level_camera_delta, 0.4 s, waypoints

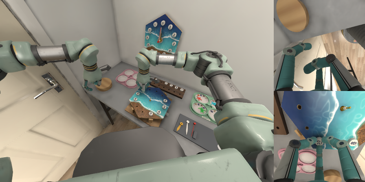R 46 481 434, 3 100 1, -88 3 -47, 17, tips 0 -16 146, 14 8 146, -15 8 146. L -248 408 383, -18 98 7, 91 19 -36, 46, tips 0 -29 102, 28 -16 147, -28 -16 147. Base. Camera 559, 0 76 65, 100 0 0

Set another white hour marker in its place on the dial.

R500504500500501500485t500510495i487493493m512493493 L501500500500501500501t500500500i500500500m500499500 B500500500
